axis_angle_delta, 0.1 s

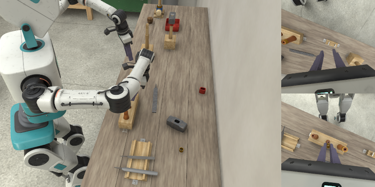R 460 -134 905, -27 7 -96, 26 97 0, 15. L 543 140 957, 18 0 -98, 1 100 0, 39. Base. Camera 175 -1013 1813, 26 68 -69, 93 -36 0

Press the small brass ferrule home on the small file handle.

right position: -0.8 0.2 -1.1; rotation: -0.26 -0.94 -0.22 0.1; gripper: 0.9
left position: 0.0 0.0 0.0; rotation: -0.65 0.66 0.38 0.1
base: 0.0 0.0 0.0
